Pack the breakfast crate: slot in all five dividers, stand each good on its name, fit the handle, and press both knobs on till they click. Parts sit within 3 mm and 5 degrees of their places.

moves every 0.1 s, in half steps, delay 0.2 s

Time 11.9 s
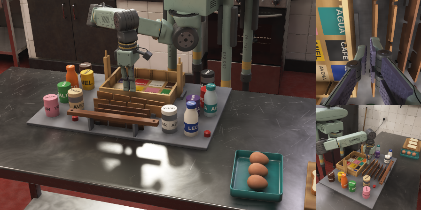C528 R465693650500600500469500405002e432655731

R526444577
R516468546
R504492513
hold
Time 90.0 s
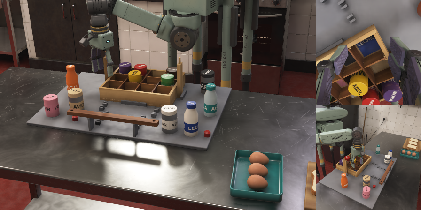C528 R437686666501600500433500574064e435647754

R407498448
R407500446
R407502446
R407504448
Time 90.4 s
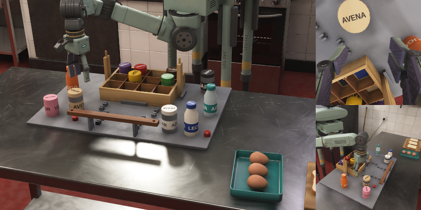C528 R417685654501600501433500574064e433649741

R414510450
R425520457
R450526470
R473528485
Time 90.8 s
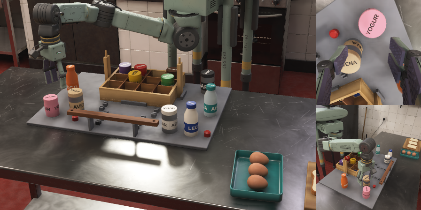C528 R398686643501600500433500574064e435650723

R489518494
hold
hold
hold
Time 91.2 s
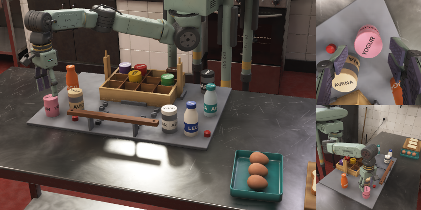C528 R393691640500600500433500574064e436653716

R500516500
R500532500
R500538500
R500530500500500500478
R502520500
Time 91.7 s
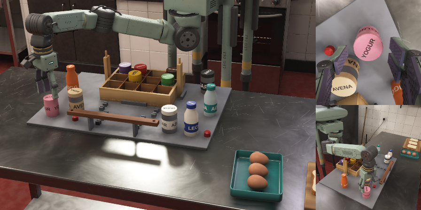C528 R393694640500600500433500574064e435655717

R500514500
hold
R500502500
hold
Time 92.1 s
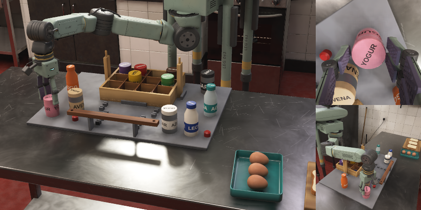C528 R393699640500600500433500574051e434657719

hold
hold
R500500500500500500490
hold
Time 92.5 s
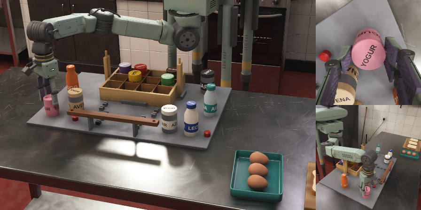C528 R393700640500600500433500574049e433657719

hold
R500478500
R502452502
R513426506
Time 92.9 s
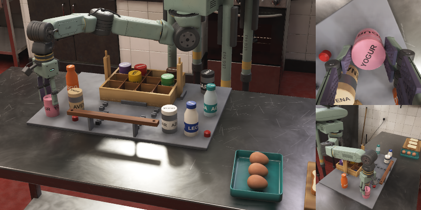C528 R393699640500600500433500574048e433657719

R522410510500502500500
R529412513500504500500
R537424514500504500500
R550452519500506500500
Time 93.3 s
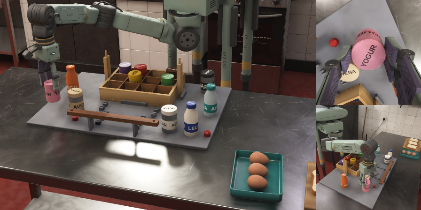C528 R396683642500600500434500575048e436650718

R564476527500510498500e493490552
R581492534500514498500
R594498538502516498500
R601500541502518498500
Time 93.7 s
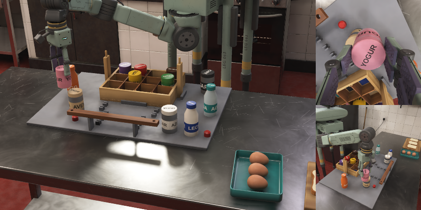C528 R408674647499600499438500579048e437645725

R603500542500518498500
R601498543500520498500
R603498542502520498500
R601500541502520498500
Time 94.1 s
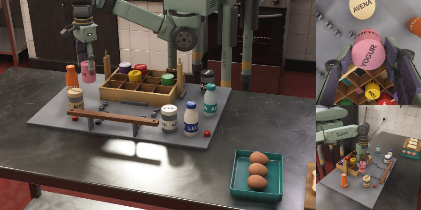C528 R430674656499600499449500586048e436642740

R601500541500520498500
R601498541499520496500e512486534
R601498541501518496500e500506520
R603500542502518498500e501504514
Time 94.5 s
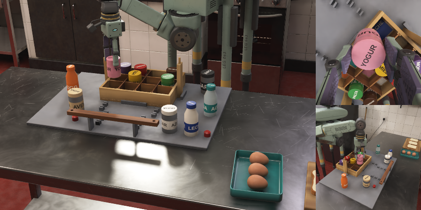C528 R451674665499600499463500593048e439637751

R601500541502516498500e507492515
R592506538500514498500e498504502
R577516531500510498500e491516496
R548542520502506498500e489518498
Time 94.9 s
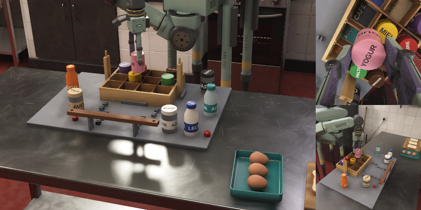C528 R473673674499600500475500597048e441636755

R526566510
R509580503
R502580500
R500564500
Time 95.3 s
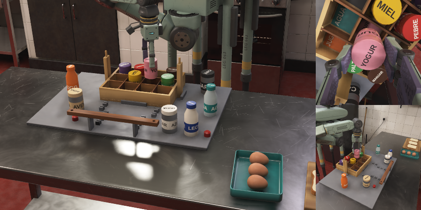C528 R482684678499600501479499598048e439640755

R500540500
R500520500
R500510500498500500510
R500504500500500500508
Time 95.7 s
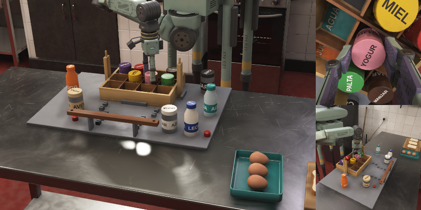C528 R482697678500600500479499598048e436644755

R500502500500500500500
hold
hold
hold
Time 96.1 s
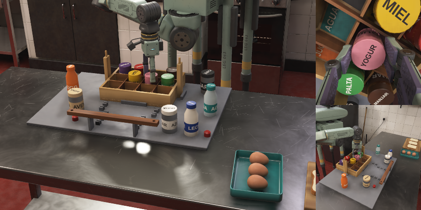C528 R482698678500600500479500598051e436645755

hold
hold
R500476500500500500509
R502452498
R502442489e506482487
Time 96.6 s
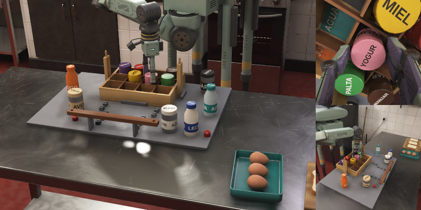C528 R482697678500600500479500598057e436645756

R506444475500498500500e502484467
R510454443500494500500e492500420
R517472414500490500500e493500392
R522486395500486500500e505492383
